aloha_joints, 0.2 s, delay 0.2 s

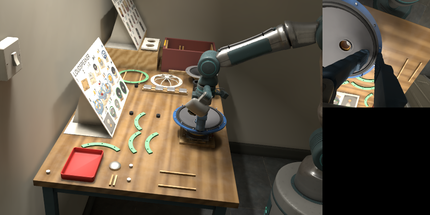R joints -12 10 111 0 60 -9, 473 90 108, 0 -1 -100, -36 93 -1, 20. Torso joints 15. Base. Camera 185 1121 762, 35 -80 -49, -90 -44 8
[-0.205, 0.171, 1.934, -0.007, 1.040, -0.164, 0.22, 0.015, 0.000, 0.000, 0.000]

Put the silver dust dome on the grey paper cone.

[-0.186, 0.174, 1.931, 0.000, 1.041, -0.186, 0.22, 0.015, 0.000, 0.000, 0.000]
